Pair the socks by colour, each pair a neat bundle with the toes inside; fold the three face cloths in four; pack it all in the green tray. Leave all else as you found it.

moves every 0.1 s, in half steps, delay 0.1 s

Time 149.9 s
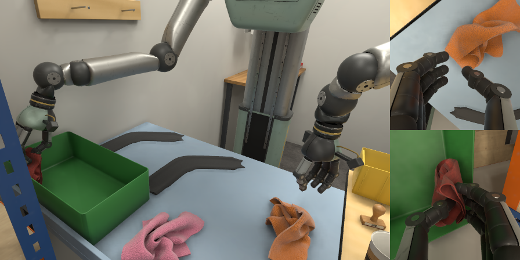C526 R387598392473590467451458424005t500492642i523507644m500515647r477508645e475537465 L582598374500600500407500463020t500520645i523482647m500482646r477482647e643488354

R500528504501500497500
R504528507
R506526510501498497500
R508526514501498497500
R509524516502500496500
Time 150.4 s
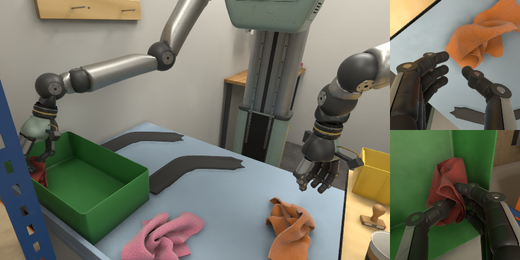C526 R388607393476591468450460423005t500492642i523507644m500515647r477508645e474536465 L582598374500600500407500463020t500520645i523482647m500482646r477482647e643488354

R509522516502500496500
R510522517502500496500
R511520519
R512518521502500496500
R515518521
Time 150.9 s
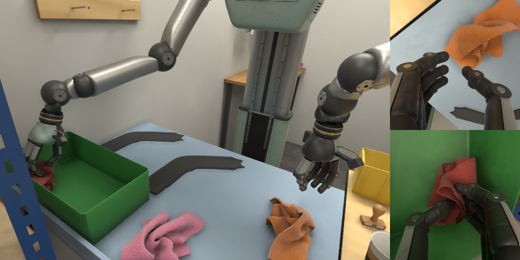C526 R390613397478593469449462423005t500492642i523507644m500515647r477508645e474537467 L582598374500600500407500463020t500520645i523482647m500482646r477482647e643488354

R515516521502500496500
R516518523
R513516522502500496500
R515516521
R514514520503500498500
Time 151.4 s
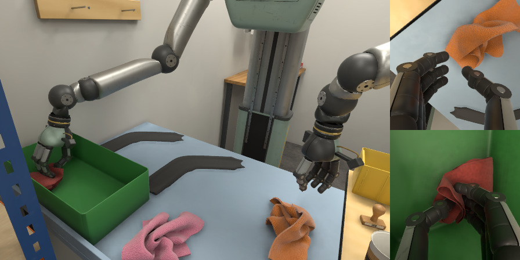C526 R394618402482594471448466422005t500492642i523507644m500515647r477508645e476539469 L582598374500600500407500463020t500520645i523482647m500482646r477482647e643488354

R514514520503500498500
R510510517503500498500
R508508514
hold
R504504507
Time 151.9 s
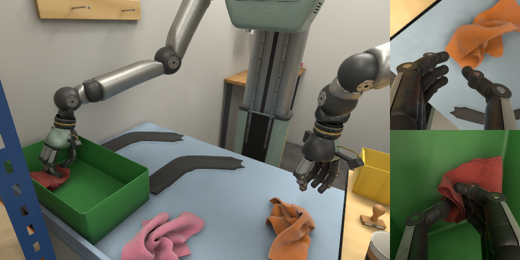C526 R397620406482595473447468421005t500492642i523507644m500515647r477508645e478540471 L582598374500600500407500463020t500520645i523482647m500482646r477482647e643488354

hold
hold
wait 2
R504500507t500510495i500497499m500488496r500495498
R505500509t500501499i500503501m500495498r500502500
R505500509t500490502i500510502m500502499r500509501
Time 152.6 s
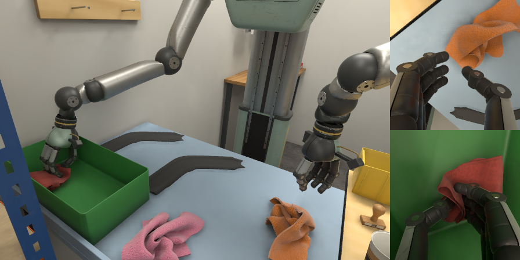C526 R397620407482595473447468421005t500492642i523507644m500515647r477508645e479541472 L582598374500600500407500463020t500520645i523482647m500482646r477482647e643488354

R504500507t500486503i500512502m500504500r500511501
Rt500485503i500512502m500504500r500511501
Rt500487502i500507501m500503500r500509501
Rt500490501i500503500m500502499r500503500
R501498502t500493500
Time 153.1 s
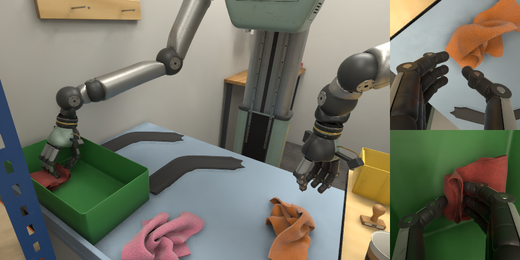C526 R398620408483595474447469421025t500478645i523520647m500520647r477521647e480541473 L582598374500600500407500463020t500520645i523482647m500482646r477482647e643488354

Ri500499500r500498500
Rt500499500m500501500r500499500
Rt500508498i500497499m500498500r500497499
Rt500516496i500494498m500494499r500494498
R501498502503500498500t500502500i500501500m500499501r500499500
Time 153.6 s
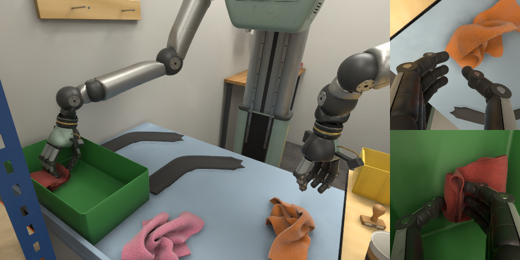C526 R398620408483595474447469421027t500476645i523519646m500521646r477520646e480541473 L582598374500600500407500463020t500520645i523482647m500482646r477482647e643488354

R500498504505498497500t500501500i500499500
R501498506507498496500t500503500i500496500m500497500r500497500
R504498507509500495500t500507498i500494499m500495499r500495499
R505496509510500494500t500505499i500496499m500496499r500496499
R507496512512500493500t500502500i500498500
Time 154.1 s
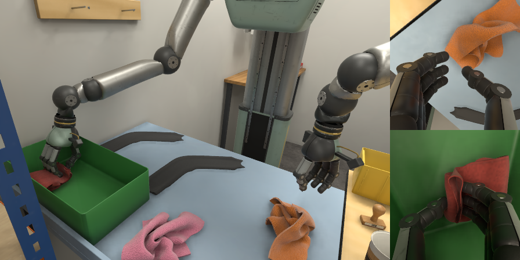C526 R399620408486597479447475419016t500484643i523515646m500518646r477516646e478540472 L582598374500600500407500463020t500520645i523482647m500482646r477482647e643488354

R505496513512500493500t500499500r500499500
R507496512511500491500t500498501
R508494514511500491500m500499500
R509494516512500493500t500498501i500500501
R509492516510500494500r500500501
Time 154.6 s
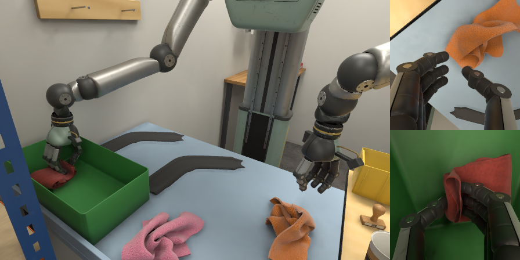C526 R400619412493599490445488417017t500483644i523514646m500518646r477515646e474538470 L582598374500600500407500463020t500520645i523482647m500482646r477482647e643488354

R508488509509500495500
R504478502503500498500
R501468497497500502500
R500458493493500504500
R501450490493500504500
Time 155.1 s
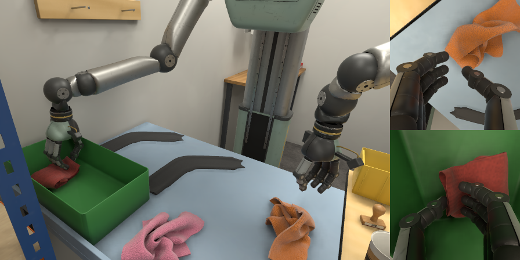C526 R401614413495600493445491417017t500482644i523514647m500517646r477515647e475539470 L582598374500600500407500463020t500520645i523482647m500482646r477482647e643488354

R504446491491500505500t500497501i500505500m500502501r500504500
R507446491490500506500t500496501i500506500m500503501r500505500
R515450494490500506500m500503500
R519450493490500506500t500498500
R525452495490500506500
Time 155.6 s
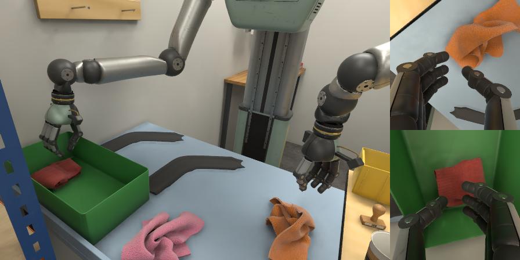C526 R403600410489598484446481418023t500479645i523520647m500519647r477520647e482542471 L582598374500600500407500463020t500520645i523482647m500482646r477482647e643488354

R526456494490500506500
R524464497493500504500
R518472499495500503500
R511484498
hold
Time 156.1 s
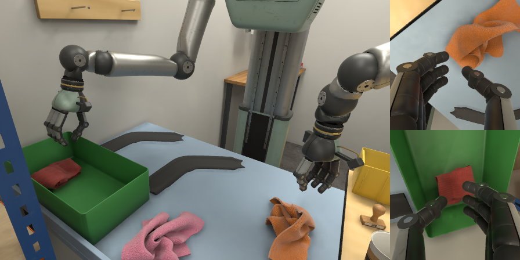C526 R409591408485596478447473419024t500479645i523520647m500520646r477520647e491545472 L582598374500600500407500463020t500520645i523482647m500482646r477482647e643488354

R499498503
hold
hold
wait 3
R500500500
hold
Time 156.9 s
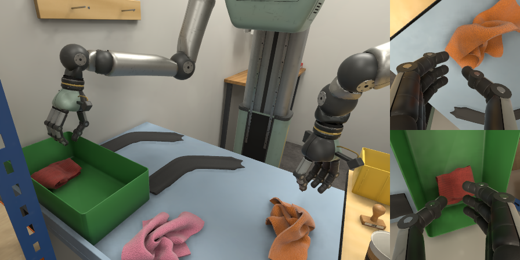C526 R409590408485596478447473419024t500479645i523520647m500520647r477520647e491545472 L582598374500600500407500463020t500520645i523482647m500482646r477482647e643488354

hold
R501498502
hold
R501498502498500501500t500499500i500501500m500501500r500501500 L499498503t500501500i500499500m500498500r500499500
R504500502t500495500i500504500m500505500r500504500 L491498508500502500500t500505500i500495500m500495500r500495500
R507500500i500505500r500505500 L479496515t500507500i500493500m500493500r500493500
R511498498 L466496525500504500500
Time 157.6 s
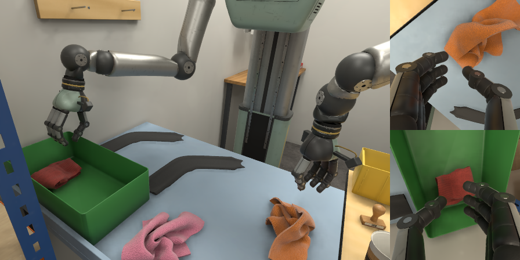C526 R410590408485596477447473420028t500477645i523522647m500522647r477522647e491545472 L580597375500600500407500464024t500522645i523480647m500480646r477480647e642488354

R512498497498500501500 L454496532500506500500
R515498498 L446496539500508500500
R520498498t500499500 L443496541500508500500
R520498498498500501500 L443496541500508500500
R517498497 L443498538500508500500
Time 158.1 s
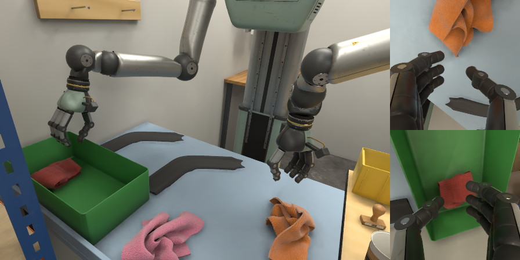C526 R413590406484596476447472420033t500474645i523525647m500525647r477525647e494546474 L567597384500600500405500469034t500527645i523475647m500475646r477475647e627493351

R519498496498500501500 L442498539500508500500
R519500496 L442498539500508500500e419514501
R519500496497500499500 L443498541500508500500e417512505
R517498497 L443498541498508501500e415504506
R519498496498500501500 L443498541500508500500e412494508
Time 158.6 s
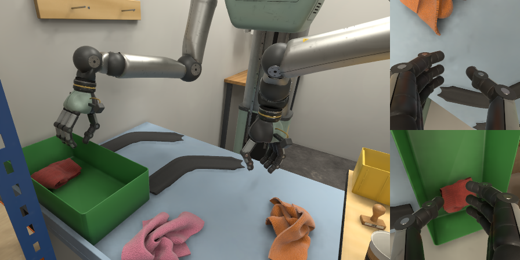C526 R418590405484595475447470420034t500473645i523525647m500525647r477525647e497547475 L551597394500600500403500477034t500527645i523475647m500475646r477475647e606498351

R519498496 L444498540500506500500e417494512
R519498496498500501500 L444498540500506500500e420498517
R519498496 L445500541500508500500e418490518
R519498496 L444500540500508500500e423490522
R518498494 L444502540500508500500e433500528
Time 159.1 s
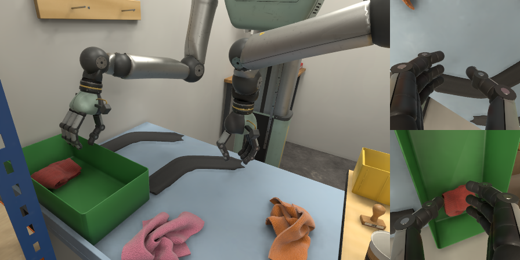C526 R422590404483595474448469421034t500473645i523525647m500525647r477525647e500548477 L537597404500600500402500483034t500527645i523475647m500475646r477475647e583497355

R519500496 L445506541500508500500
R519500496 L450508541500508500500
R520500495 L448510542501508502500
R518498494 L448512542499508503500
R518498494 L448512542498508501500
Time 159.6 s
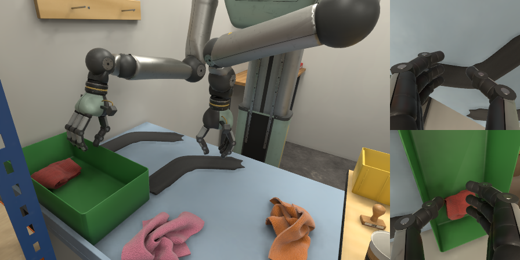C526 R427591402483595474448469421034t500473645i523525647m500525647r477525647e502548478 L522599414500600500400500490034t500527645i523475647m500475646r477475647e567499364

R519500496 L448512542500508500500
R519500496 L452514540500508500500
R516500495 L457514537500506500500
R514498496 L465510532501504502500
R512498497 L477506523501504502500
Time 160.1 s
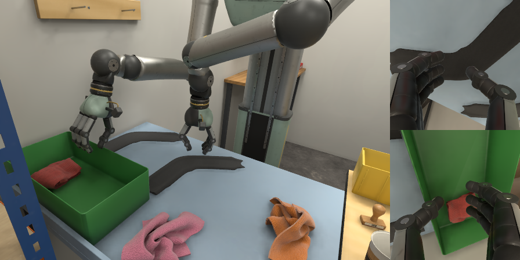C526 R430591401483595474448469421034t500473645i523525647m500525647r477525647e503549480 L508603425501600500400501497034t500527645i523475647m500475646r477475647e553502376

R508498498 L488504512
hold
hold
hold
L503498501
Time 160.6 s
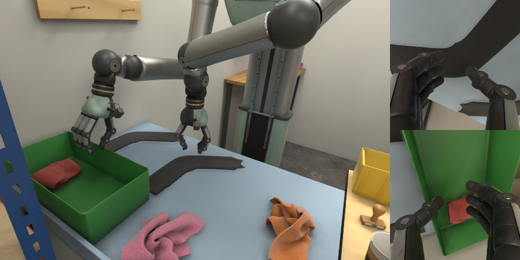C526 R432591400483595474448469421034t500473645i523525647m500525647r477525647e503549480 L504604428500600500400500499034t500527645i523475647m500475646r477475647e551502380

hold
R505496501 L504498500
hold
L503498498
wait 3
B496495500
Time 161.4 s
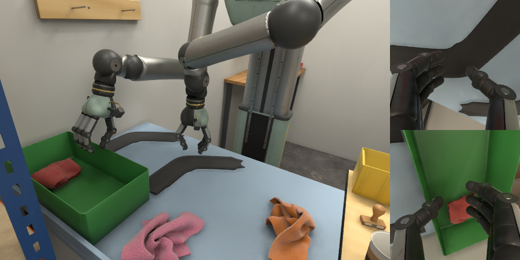C526 R432591400483595474448469421034t500473645i523525647m500525647r477525647e503549480 L505604428500600500400500499034t500527645i523475647m500475646r477475647e551502380

B487485500
B477474500
B468465500
B463459499
B461456499
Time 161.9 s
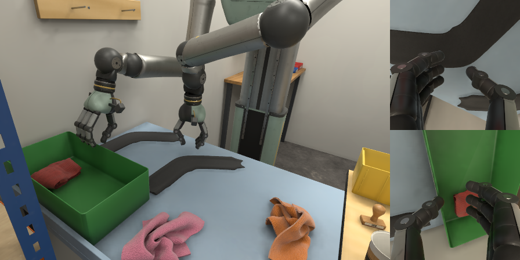C526 R430591409483595475448469420034t500473645i523525647m500525647r477525647e500549494 L502604436500600501400500499034t500527645i523475647m500475646r477475647e547502393

B461456500
B464461500
B470467500
B478476500
B488487500
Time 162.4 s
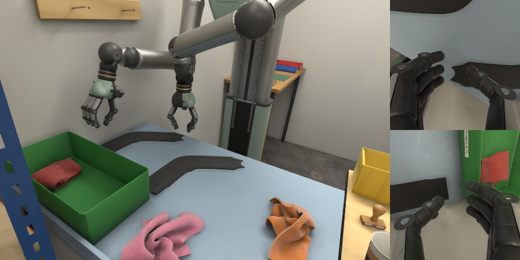C526 R421591442483595474447469421034t500473645i523525647m500525647r477525647e492549522 L493604470500600500400500499034t500527645i523475647m500475646r477475647e540502421

hold
hold
hold
hold
hold
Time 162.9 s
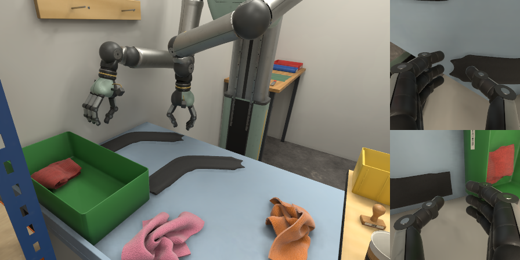C526 R420591445483595474448469421034t500473645i523525647m500525647r477525647e491549526 L493604472500600501400500499034t500527645i523475647m500475646r477475647e539502425

hold
hold
hold
hold
R503506501502500499500 L501502502
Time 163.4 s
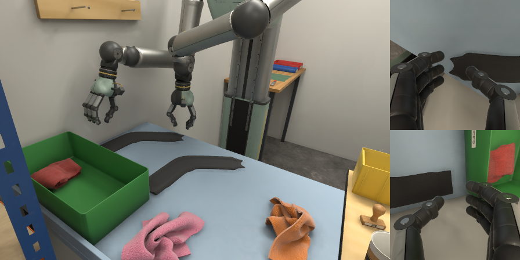C526 R420591446483595474447469421034t500473645i523525647m500525647r477525647e491549526 L493604474500600500400500499034t500527645i523475647m500475646r477475647e539502425

R502514503505500497500 L499506505
R502522503507500496500 L497510506
R501528502509500495500 L495512508
R502534499510500494500 L495516508
R502536499510500494500 L494516506
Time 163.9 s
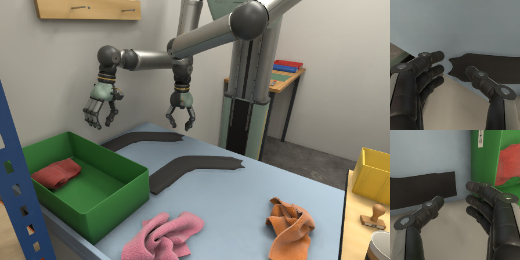C526 R420596446486597479447475419034t500473645i523525647m500525647r477525647e489549525 L491606475500600500400500499034t500527645i523475647m500475646r477475647e538504427

R503538501510500494500 L495518508
R501538502510500494500 L495518508
R501536502512500493500 L495516508
R501536502512500493500 L493516509
R503536501510500494500 L493516509
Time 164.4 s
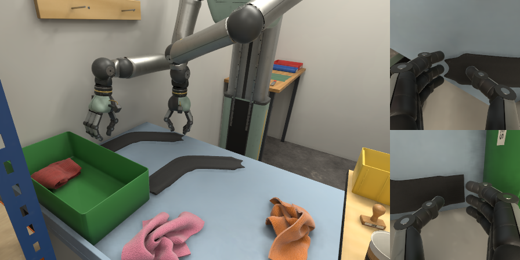C526 R420606446492599488445485418034t500473645i523525647m500525647r477525647e483547521 L489611476500600500400500499034t500527645i523475647m500475646r477475647e537506431

R503530501509500495500 L495514508
R503522501507500496500 L499510505
R503516501505500497500 L499508503
L501504502
R501500502
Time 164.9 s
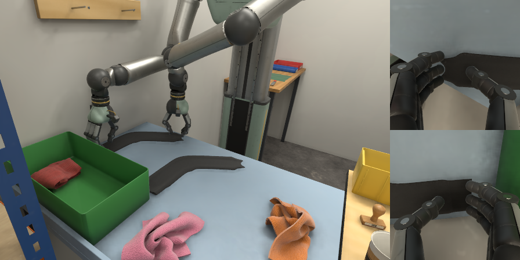C526 R420614446497600496445496417034t500473645i523525647m500525647r477525647e479545518 L487615478500600500400500499034t500527645i523475647m500475646r477475647e535508434

hold
hold
hold
R504502500 L500502500
R506506499 L498506501
R506508499 L497508502
